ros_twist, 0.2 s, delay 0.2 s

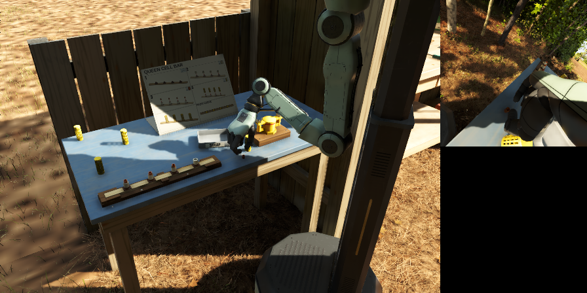R 372 49 872, 0 0 -100, 41 91 0, 10, tips 22 36 128, 24 76 130, 8 52 88, -13 48 78. Base. Camera -4 1171 1641, 33 -78 -53, -93 -38 -2

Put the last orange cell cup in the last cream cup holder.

twist: {linear: {x: 0.000, y: 0.000, z: -0.022}, angular: {x: 0.00, y: 0.00, z: 0.00}}
gripper: {position: 0.009}
thumb: {thumb_x: 0.000, thumb_y: 0.000, thumb_z: 0.000}
index: {index_x: 0.000, index_y: 0.000, index_z: 0.000}
middle: {middle_x: 0.000, middle_y: 0.000, middle_z: 0.000}
ring: {ring_x: 0.000, ring_y: 0.000, ring_z: 0.000}
cmd_vel: {linear: {x: 0.000, y: 0.000}, angular: {z: 0.00}}
